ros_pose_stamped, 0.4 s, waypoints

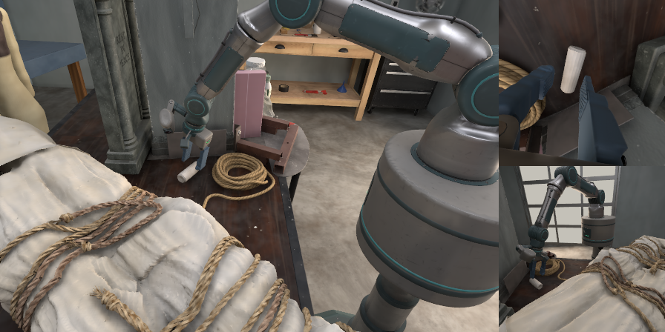R 720 219 80, 31 1 -95, 92 25 31, 46. Camera -6 727 674, 53 -62 -58, -72 -69 6
pose: {position: {x: 0.7197, y: 0.2188, z: 0.0797}, orientation: {x: 0.606, y: 0.780, z: 0.101, w: 0.122}}
gripper: {position: 0.0457}

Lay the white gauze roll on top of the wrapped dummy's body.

pose: {position: {x: 0.7365, y: 0.2200, z: 0.0292}, orientation: {x: 0.609, y: 0.777, z: 0.104, w: 0.123}}
